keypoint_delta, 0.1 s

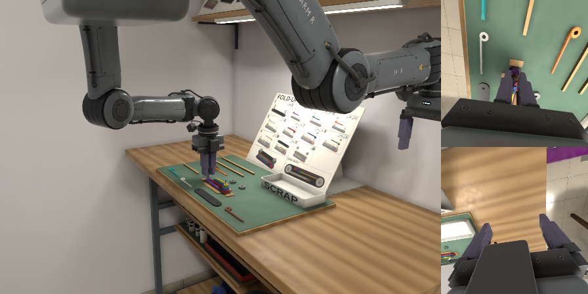R 466 228 780, 0 100 0, 51 0 -86, 94. L -39 400 1111, 0 100 0, 86 0 51, 14. Base. Camera 452, 0 28 96, 100 0 0

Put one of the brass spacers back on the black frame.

R500500500 L499510500498500498506500502 B500500500
